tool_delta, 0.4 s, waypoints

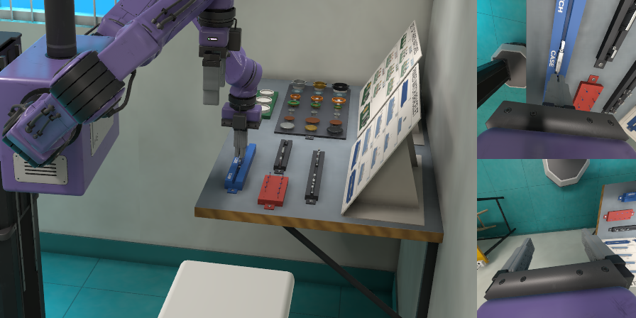R -28 476 1396, 0 100 0, 8 0 100, 94. L 32 803 1867, 0 100 0, 99 0 -16, 2. Base. Camera 868, 1 40 91, 100 -3 0

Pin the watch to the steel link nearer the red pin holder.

R500499500 L500500508500500500498 B500500499
